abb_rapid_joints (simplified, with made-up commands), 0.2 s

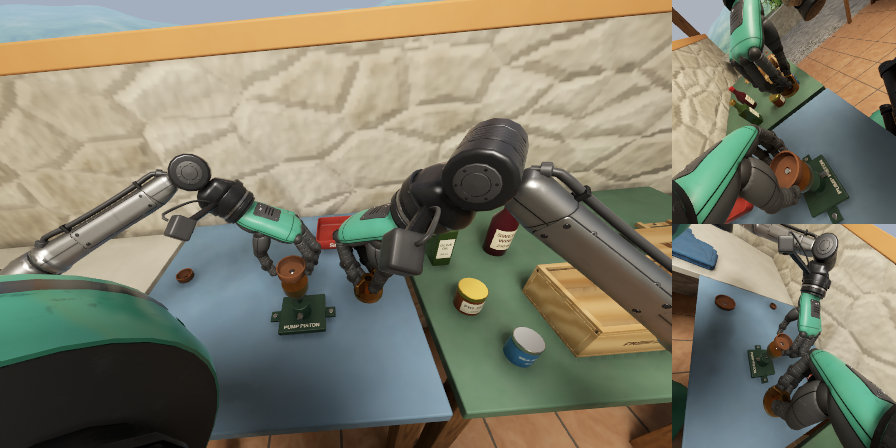R joints 74 5 -59 108 69 -86 5, 339 166 1023, 1 0 -100, 8 100 0, 10, tips 15 31 124, 21 53 126, 4 58 125, -13 51 122, -28 52 109. L joints -44 64 64 134 104 -75 -32, 329 317 975, 0 0 -100, -60 80 0, 48, tips 16 -17 124, 21 -81 126, 4 -81 126, -12 -74 122, -27 -76 109. Torso joints 235. Base. Camera 135 51 1301, 64 49 -60, 56 -83 -8
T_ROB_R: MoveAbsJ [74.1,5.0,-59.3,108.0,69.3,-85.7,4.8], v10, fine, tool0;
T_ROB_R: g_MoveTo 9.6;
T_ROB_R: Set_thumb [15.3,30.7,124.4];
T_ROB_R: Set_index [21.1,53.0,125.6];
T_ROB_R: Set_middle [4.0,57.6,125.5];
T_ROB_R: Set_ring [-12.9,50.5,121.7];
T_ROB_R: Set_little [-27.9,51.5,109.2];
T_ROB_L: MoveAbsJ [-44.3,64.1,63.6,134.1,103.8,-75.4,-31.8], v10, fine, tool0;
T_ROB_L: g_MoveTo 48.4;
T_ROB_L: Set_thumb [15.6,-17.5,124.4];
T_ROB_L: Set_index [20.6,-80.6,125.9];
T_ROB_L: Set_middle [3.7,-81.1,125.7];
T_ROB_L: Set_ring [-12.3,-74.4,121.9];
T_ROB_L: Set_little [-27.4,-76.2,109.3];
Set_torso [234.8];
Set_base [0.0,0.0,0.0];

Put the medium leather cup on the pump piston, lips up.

T_ROB_R: MoveAbsJ [74.2,5.0,-59.3,108.0,69.3,-85.8,4.8], v10, fine, tool0;
T_ROB_R: g_MoveTo 0.0;
T_ROB_R: Set_thumb [13.3,48.6,118.4];
T_ROB_R: Set_index [20.7,48.9,124.2];
T_ROB_R: Set_middle [4.2,46.7,119.7];
T_ROB_R: Set_ring [-12.3,47.7,120.3];
T_ROB_L: MoveAbsJ [-45.0,63.5,61.9,134.2,102.4,-73.9,-32.9], v60, fine, tool0;
T_ROB_L: g_MoveTo 33.6;
T_ROB_L: Set_thumb [16.4,-31.0,122.4];
T_ROB_L: Set_index [20.2,-71.9,125.2];
T_ROB_L: Set_middle [3.8,-77.2,124.8];
T_ROB_L: Set_ring [-12.3,-74.8,121.8];
T_ROB_L: Set_little [-27.2,-76.7,109.3];
Set_base [-0.1,-0.1,0.0];
